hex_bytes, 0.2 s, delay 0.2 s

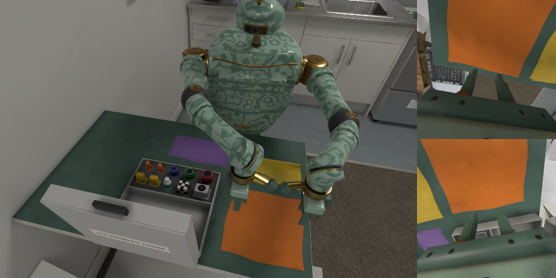R 102 697 459, -1 100 0, -23 0 -97, 40. L 293 697 412, 0 100 0, 23 0 97, 40. Base. Camera 798, 1 69 73, 100 -1 0

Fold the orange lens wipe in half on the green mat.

7FF7F8856800800800A2E7FF7F8858800800800A2C800800800
